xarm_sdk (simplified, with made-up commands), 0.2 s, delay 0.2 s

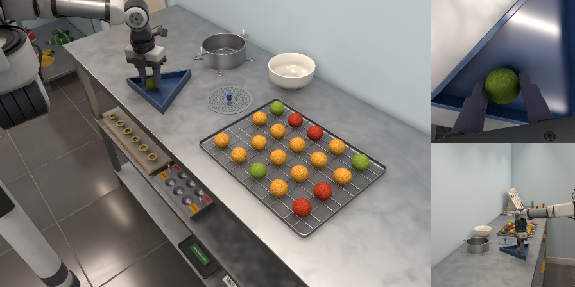R 641 152 871, 0 0 -100, 35 -94 0, 38. Base. Camera 116 -661 1495, 50 52 -69, 68 -73 -6
arm.set_servo_cartesian([641.4, 151.7, 870.6, -179.9, -0.3, 20.7])
arm.set_gripper_position(292)
base.move(0.0, 0.0, 0.0)

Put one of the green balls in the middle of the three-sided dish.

arm.set_servo_cartesian([643.3, 148.5, 894.7, -179.7, -0.3, 20.9])
arm.set_gripper_position(266)
base.move(-0.2, 0.2, 0.0)
